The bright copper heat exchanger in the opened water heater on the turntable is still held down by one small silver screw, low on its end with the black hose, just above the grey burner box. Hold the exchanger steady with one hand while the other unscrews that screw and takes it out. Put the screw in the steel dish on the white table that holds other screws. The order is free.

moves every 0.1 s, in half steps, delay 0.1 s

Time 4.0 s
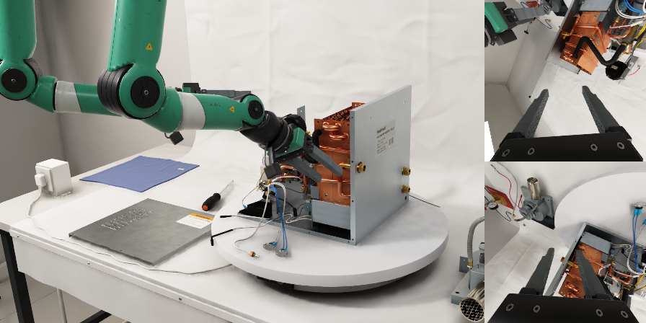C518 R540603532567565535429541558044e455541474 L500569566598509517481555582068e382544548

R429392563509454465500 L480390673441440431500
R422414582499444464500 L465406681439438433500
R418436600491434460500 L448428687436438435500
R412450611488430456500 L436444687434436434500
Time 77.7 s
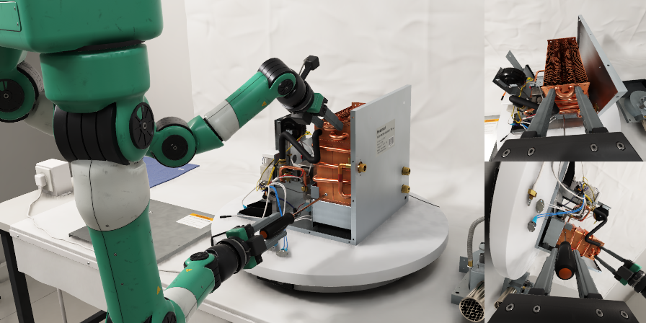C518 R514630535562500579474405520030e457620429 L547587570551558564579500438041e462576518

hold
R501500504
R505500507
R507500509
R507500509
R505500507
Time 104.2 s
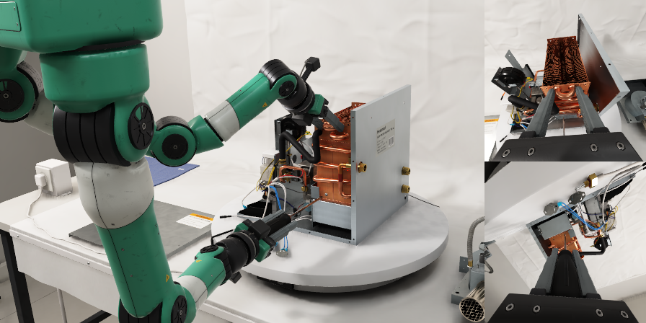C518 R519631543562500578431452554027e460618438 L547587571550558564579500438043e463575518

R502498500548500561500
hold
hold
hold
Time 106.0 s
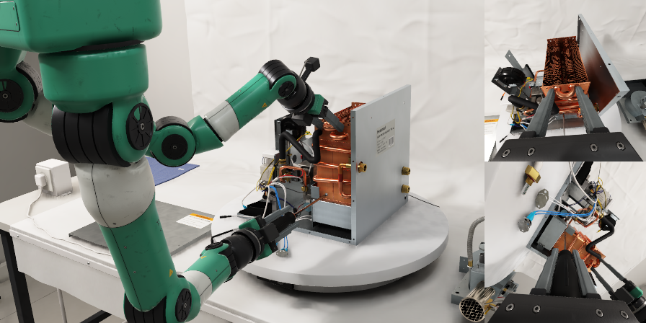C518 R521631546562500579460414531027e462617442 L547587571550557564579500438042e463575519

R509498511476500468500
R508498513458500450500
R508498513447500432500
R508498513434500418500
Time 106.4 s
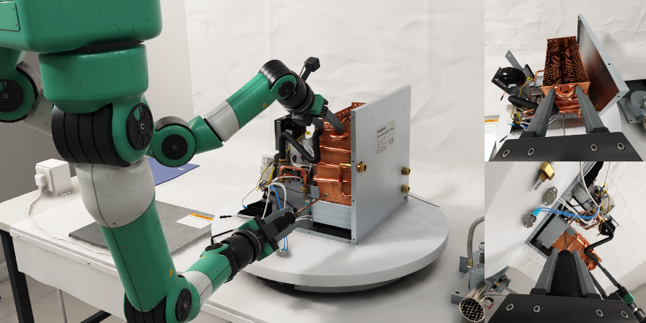C518 R521631546562499579449423539027e462617442 L547587571550557564579500438042e463575519

R508498513429500412500
R509498511445500432500
R509496511467500459500
R509496511486500482500
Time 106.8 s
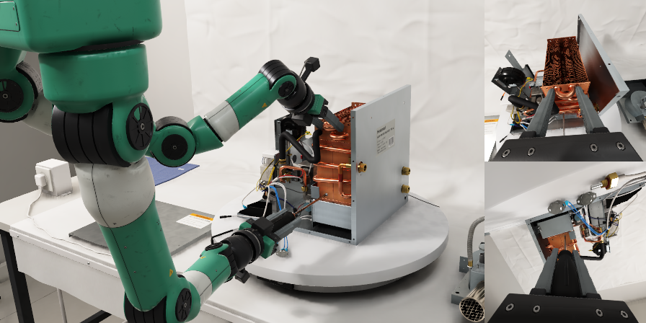C518 R521631546562500578426468559027e462617442 L547587571550557564579500438042e463575519

hold
hold
hold
R509496511469500459500
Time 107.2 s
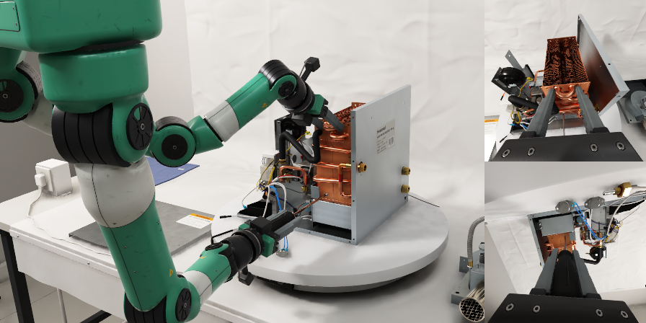C518 R521631546562500578424476560027e462617442 L547587571550557564579500438042e463575519

R509496511440500423500
R509496511416500392500
R508496513407500382500
R508494513405500380500
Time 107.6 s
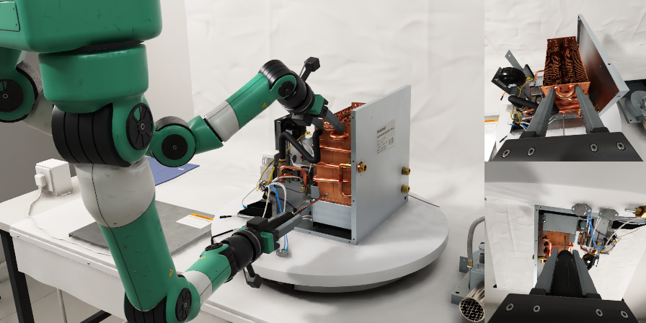C518 R521631546562500578422513562027e462617442 L547587571550557564579500438042e463575519

R508494513405498380500
R508494513405498382500
R508494513405498382500
R506494515407498382500
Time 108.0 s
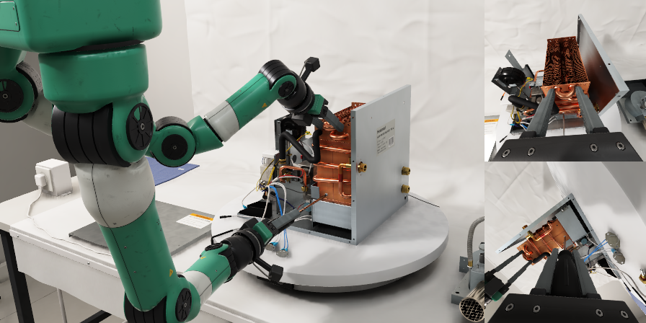C518 R521631546562500578457583534027e462617442 L547587570550557565579500438042e463575519

R506496515407498382500
R506496515407496382500
R506496515405498382500
R508496515405498382500
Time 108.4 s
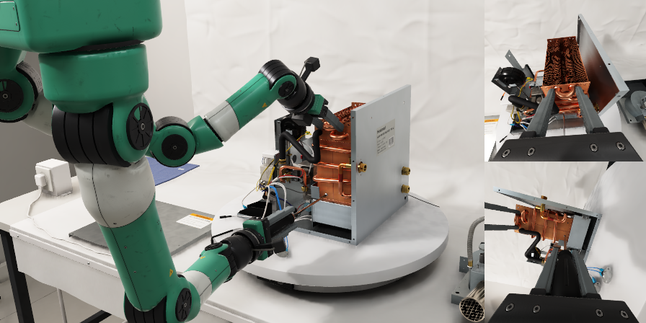C518 R521631546563500578511599491027e462617442 L547587570550557565579500438042e463575519

R508498515405498382500
R508498513405498382500
R508498513405498382500
R508496513405498382500
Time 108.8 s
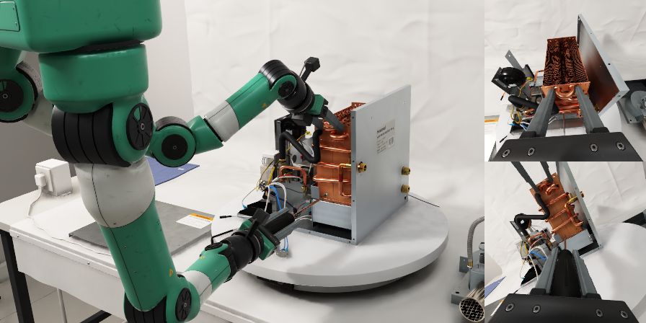C518 R521631546562500578569547445027e462617442 L547587570550557565579500438042e463575519

R508496513407498382500
R508496513407498382500
R508498515407498382500
R508496515405498382500
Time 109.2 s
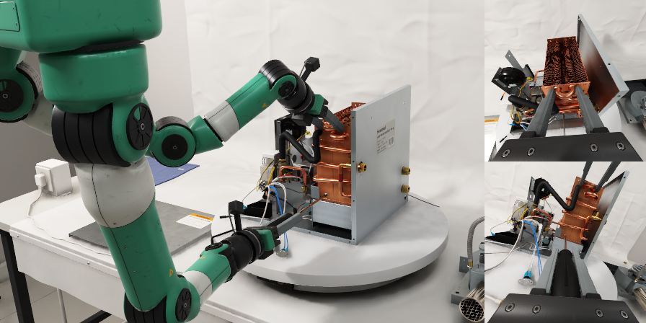C518 R521631546562500578576476439027e462617442 L547587570550557564579500438042e463575519

R506496515405498382500
R506496515405498382500
R506498515410498389500
R508498515434498420500
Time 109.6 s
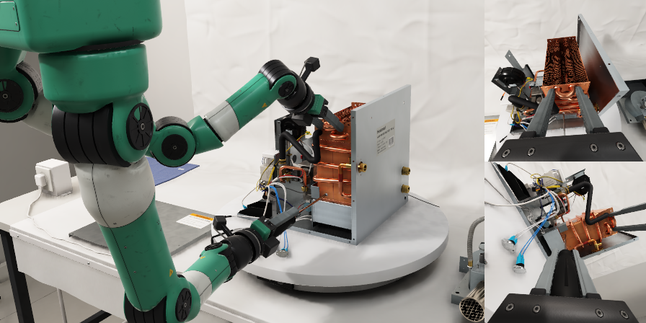C518 R521631546563499578529407476027e462617442 L547587570550557564579500438042e463575519

R508498515462498454500
hold
hold
hold
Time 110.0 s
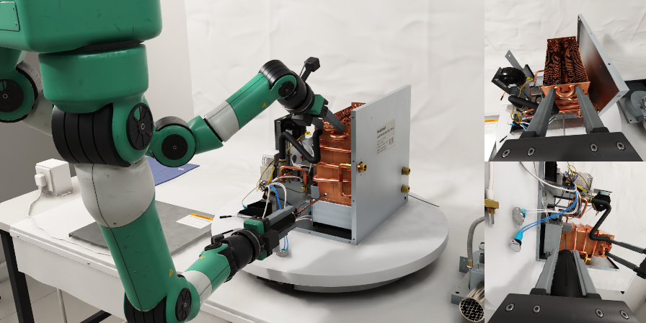C518 R521631546563499578494400504027e462617442 L547587570550557564579500438042e463575519

hold
R501498506
R494498497503498506500
R495500495527498538500
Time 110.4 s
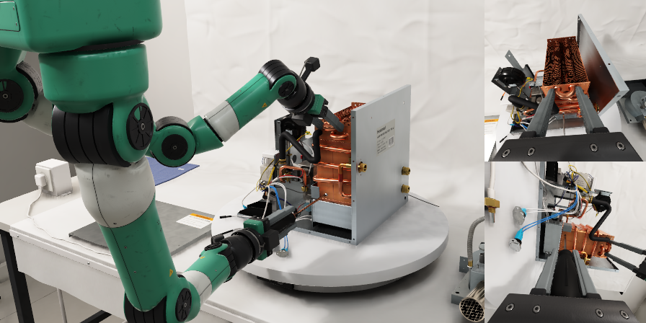C518 R521630546563499578494400504027e462617442 L547587570550558564579500438042e463575519

R495500495557498572500
R498500498579500602500
R500500500590500611500
R500498502591500615500
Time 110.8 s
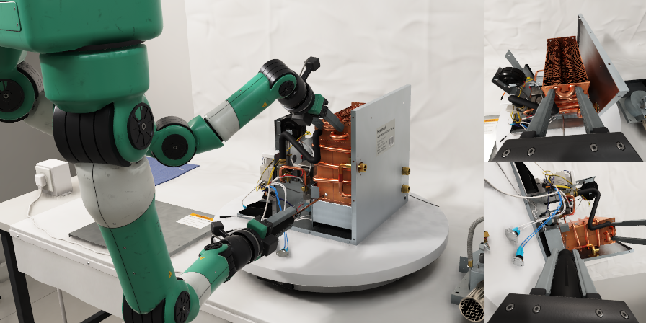C518 R520631545562500579532408475027e461618441 L547587570550558564579500438042e463576518

R500500500593500616500
R500498502593500618500
R502500500593500618500
R502500502591500617500
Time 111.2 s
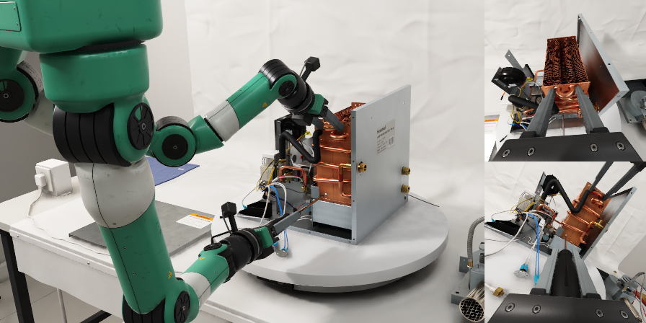C518 R520631545562500579574468442027e461618441 L547587570550558564579500438042e463576518

R502500500591500617500
R500500502591500617500
R500498500593500618500
R500498502593500618500
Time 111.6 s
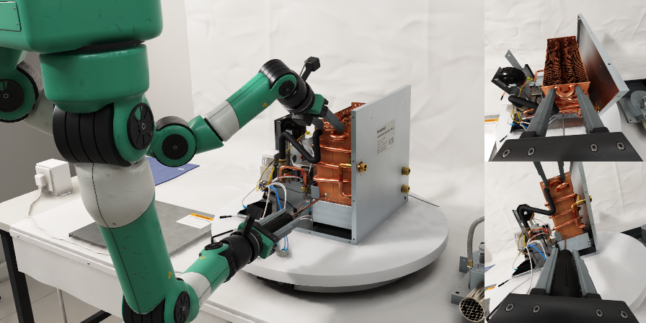C518 R520631545562501579569548446027e461618440 L547587570550558564579500438042e463576518

R502500502593500618500
R502500502591500617500
R502500500591500617500
R502500500591500617500
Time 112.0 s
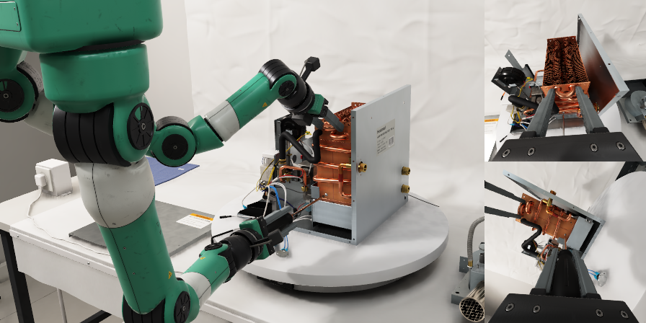C518 R520630545561500579518597486027e461618440 L547587570550558564579500438042e463576518

R502500500591502617500
R502500502591502617500
R500500502593500618500
R500500502593500618500
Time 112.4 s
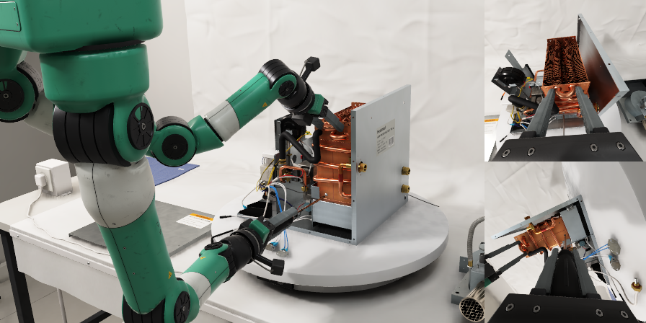C518 R520630545562500579456583534027e461618440 L547587570550558564579500438042e463576518

R500500500593500618500
R502500500591500617500
R502500502591500617500
R502500502591500615500
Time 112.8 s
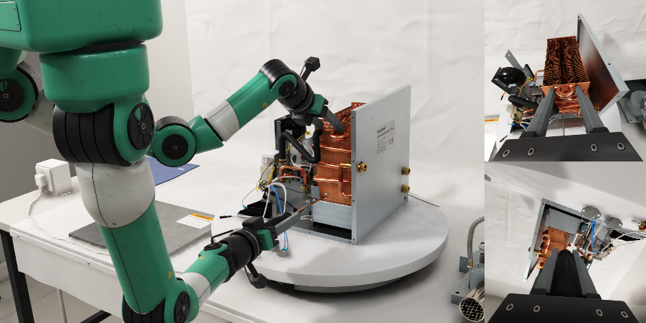C518 R520630545562500579422514561027e461618440 L547587570550558564579500438042e463576518

R502500502593500616500
R500500500593500618500
R502500500588500611500
R503500505564500581500
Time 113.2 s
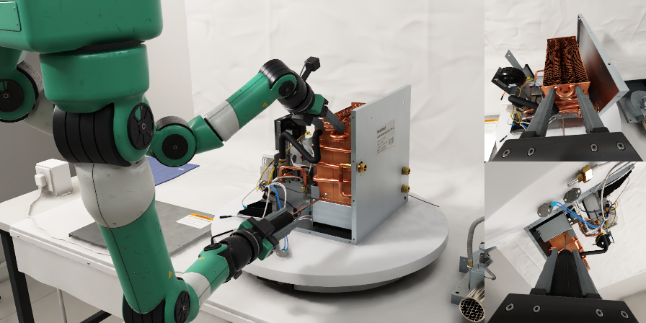C518 R520630545562500579439436548027e461618441 L547587570550558564579500438042e463576518

R505498507536500545500
R507498509
R507500509498500498500
R505500507471500464500
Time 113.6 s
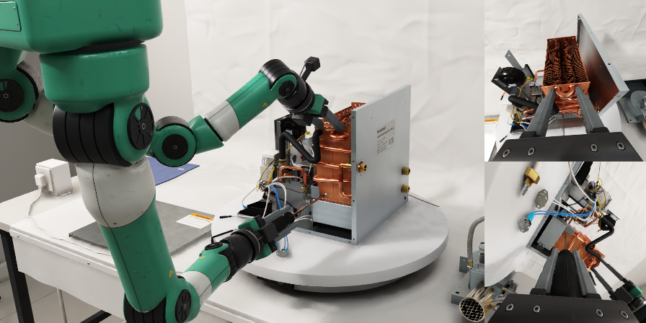C518 R521630546562500579460414531027e461618441 L547587570550558564579500438042e463576518

R503500505443500428500
R503500505421500400500
R503500505411500387500
R503498505407500382500
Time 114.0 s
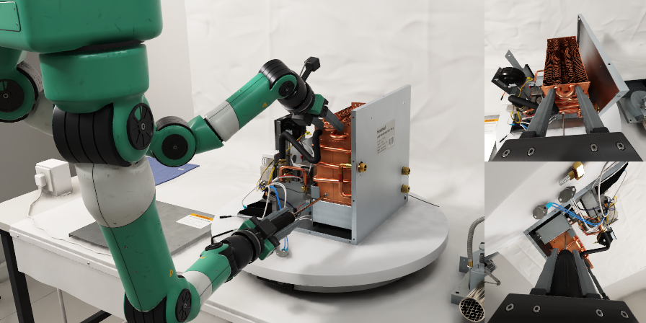C518 R521631546562500579434446552027e462617442 L547587570550558564579500438042e463576518

R503498506407500382500
R503498506407500382500
R503498506407500382500
R503498506405500380500
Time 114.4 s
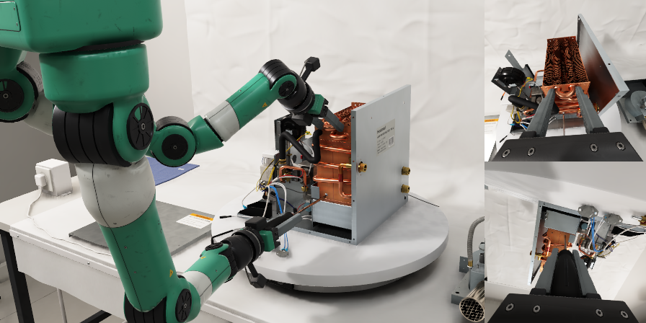C518 R521631546562500578422515561027e462617442 L547587570550558564579500438042e463575518

R503498506405498380500
R503498506405498380500
R503498506407498382500
R501498506407498382500
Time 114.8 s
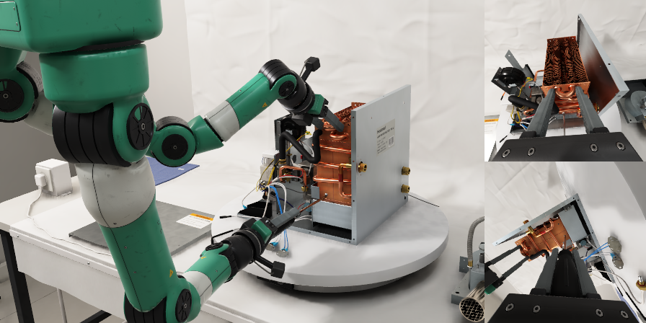C518 R521631546562500578457584534027e462617442 L547587570550558564579500438042e463575518

R501498508407500382500
R501498508405500382500
R503498506405500380500
R503498506405498382500
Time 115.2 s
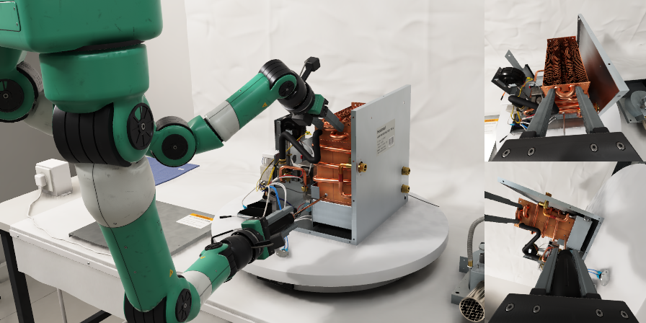C518 R521631546562500578519597485027e462617442 L547587570550558564579500438042e463575518

R503498506405498382500
R503498506407498382500
R503498506407498382500
R503498506405498382500
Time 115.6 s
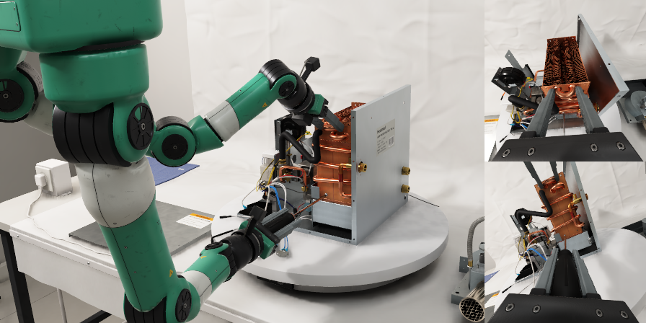C518 R521631546562500578573537442027e462617442 L547587570550558564579500438042e463575518

R503498506405498382500
R503498508405498382500
R503498508405498382500
R503498508405498382500
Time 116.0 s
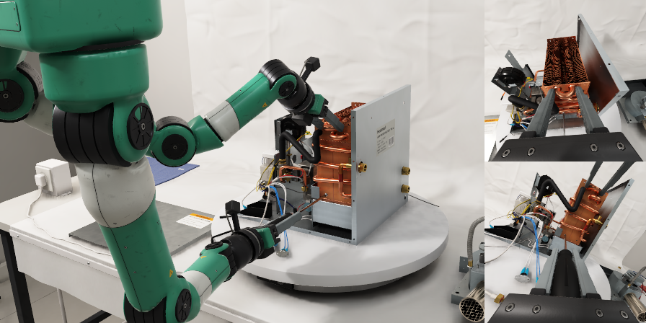C518 R521631545563500578573466441027e461617442 L547587571550558564579500438042e463575518

R503498508405498382500
R503498508405498382500
R503500508410498389500
R503500508434498418500
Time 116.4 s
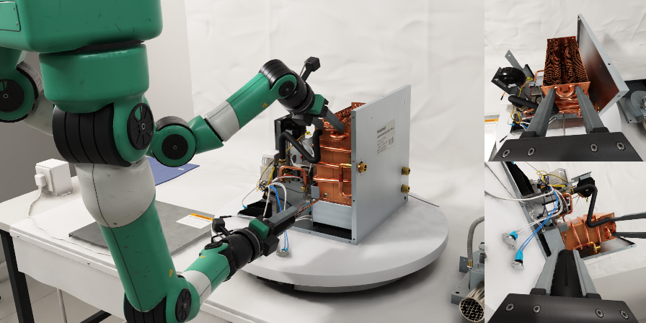C518 R521630545563500578530407476027e461617442 L547587571550558564579500438042e463575518

hold
hold
R503500508495498495500
hold
